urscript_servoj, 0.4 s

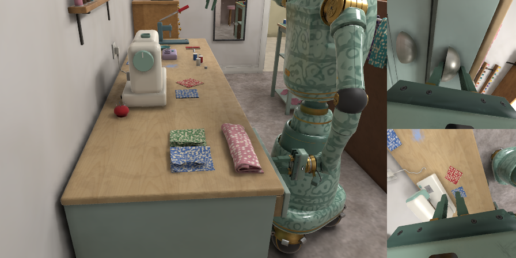R joints 117 65 -82 113 139 -125 17, 465 -319 513, 26 -2 -97, -94 24 -26, 20. L joints 19 45 -104 66 -42 -115 109, 307 376 40, 100 1 1, -1 1 100, 37. Torso joints 306. Base. Camera 664 1324 686, -6 -89 -46, -100 7 0
servoj([2.0360, 1.1273, -1.4267, 1.9766, 2.4223, -2.1821, 0.2951]) # right
rq_move(209) # right
servoj([0.3274, 0.7856, -1.8151, 1.1470, -0.7332, -2.0091, 1.9045]) # left
rq_move(168) # left
set_torso([0.306])
set_base([0.000, 0.000, 0.0000])

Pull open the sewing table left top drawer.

servoj([2.0356, 1.1315, -1.4260, 1.9807, 2.4221, -2.1811, 0.2946]) # right
servoj([0.2829, 0.8152, -1.8125, 1.1978, -0.7405, -2.0309, 1.9063]) # left
rq_move(254) # left
set_base([0.000, 0.000, -0.0001])
